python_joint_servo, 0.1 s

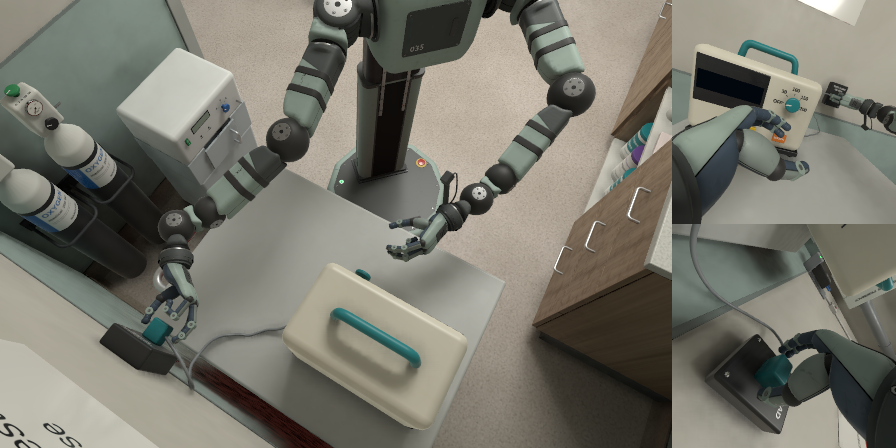R joints 76 29 -76 41 25 65 10, 623 -692 1119, 74 -68 4, 68 74 -1, 58, tips 13 5 104, 20 73 105, 5 78 106, -8 33 56. L joints 81 7 67 71 -19 -6 -21, 535 -211 1051, -30 -91 -29, -91 36 -19, 48, tips 12 -9 104, 20 -69 105, 5 -70 105, -9 -34 55. Torso joints 804. Camera 850 -389 1910, -40 7 -91, 24 97 -3
right.servo_j([1.319, 0.506, -1.327, 0.714, 0.442, 1.133, 0.169])
right.gripper.move(0.058)
right.move_thumb(0.013, 0.005, 0.104)
right.move_index(0.020, 0.073, 0.105)
right.move_middle(0.005, 0.078, 0.106)
right.move_ring(-0.008, 0.033, 0.056)
left.servo_j([1.417, 0.129, 1.170, 1.245, -0.324, -0.105, -0.365])
left.gripper.move(0.048)
left.move_thumb(0.012, -0.009, 0.104)
left.move_index(0.020, -0.069, 0.105)
left.move_middle(0.005, -0.070, 0.105)
left.move_ring(-0.009, -0.034, 0.055)
torso.move(0.804)

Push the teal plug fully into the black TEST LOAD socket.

right.servo_j([1.343, 0.436, -1.303, 0.869, 0.499, 1.217, 0.205])
right.gripper.move(0.055)
right.move_middle(0.005, 0.074, 0.106)
right.move_ring(-0.008, 0.033, 0.055)
left.servo_j([1.418, 0.128, 1.170, 1.247, -0.324, -0.104, -0.366])
left.move_thumb(0.013, -0.008, 0.104)
left.move_ring(-0.009, -0.034, 0.056)
